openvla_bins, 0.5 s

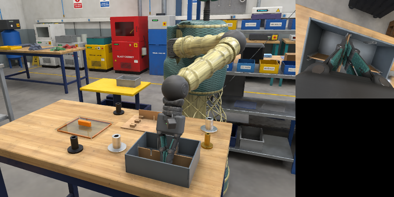R 61 197 745, -12 99 1, -92 -11 37, 2. Base. Camera 1362, -2 -94 -33

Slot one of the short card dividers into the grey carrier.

128 129 129 128 128 128 0 128 128 128
